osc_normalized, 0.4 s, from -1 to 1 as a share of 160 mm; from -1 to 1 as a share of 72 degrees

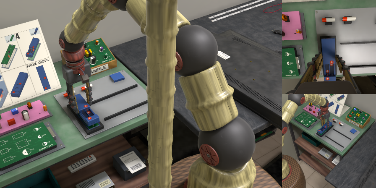R 646 231 63, 0 0 -100, 20 -98 0, 47. Base. Camera -466 390 965, 74 -27 -62, -35 -94 -2

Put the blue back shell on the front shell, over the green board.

[0.002, 0.006, -0.001, 0.000, 0.000, 0.000, 0.33, 0.000, 0.000, 0.000]
